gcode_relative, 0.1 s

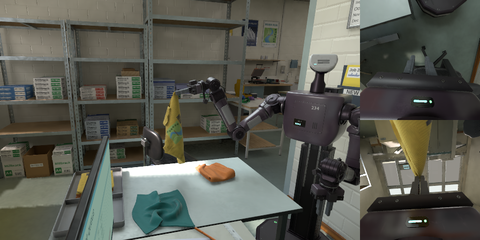R 658 -476 508, 88 -41 -22, 42 91 0, 3. L 415 222 53, 0 0 -100, -73 68 0, 26. Base. Camera 1439 476 662, -63 -74 -24, -77 64 2

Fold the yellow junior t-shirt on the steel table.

T1 G91 G1 X-3.0 Y2.5 Z15.6 A-0.4 B-1.0 C0.0 S1.7
